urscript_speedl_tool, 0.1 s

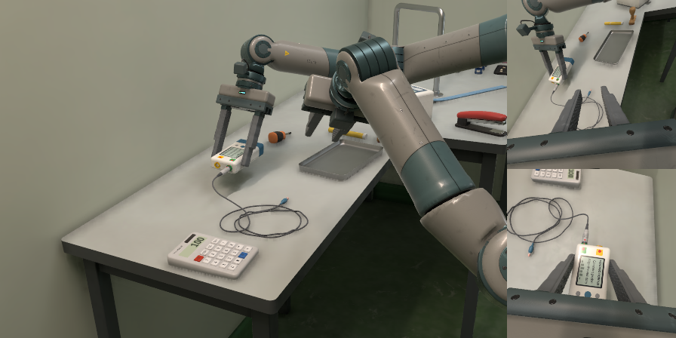R -75 478 1202, -29 87 -41, -87 -6 49, 69. L 115 347 987, -15 64 76, 97 25 -2, 40. Camera 1354, -2 39 92, 100 5 0

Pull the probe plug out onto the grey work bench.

speedl(in_tool([-0.041, -0.199, -0.108, 0.03, 0.01, -0.46]), a=5) # right
rq_move(137) # right
speedl(in_tool([0.061, -0.014, 0.162, -0.19, -0.33, 0.17]), a=5) # left
rq_move(175) # left
